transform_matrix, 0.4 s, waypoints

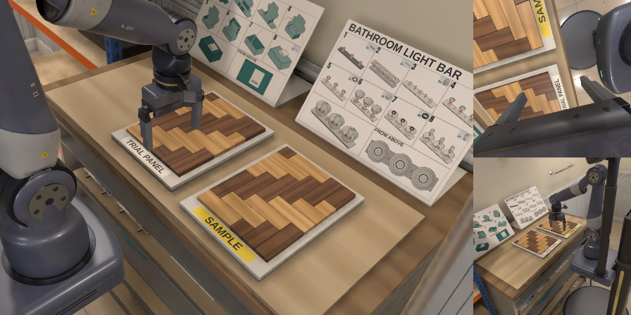R 354 9 157, 0 0 -100, -100 2 0, 110. Base. Camera -104 -591 741, 56 51 -65, 72 -69 8
matrix: -0.018 -1.000 -0.004 0.354 -1.000 0.018 0.002 0.009 -0.002 0.004 -1.000 0.157; gripper: 0.110
base: 0.000 0.000 0.000

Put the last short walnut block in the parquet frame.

matrix: -0.018 -1.000 -0.006 0.334 -1.000 0.018 0.003 0.008 -0.003 0.006 -1.000 0.162
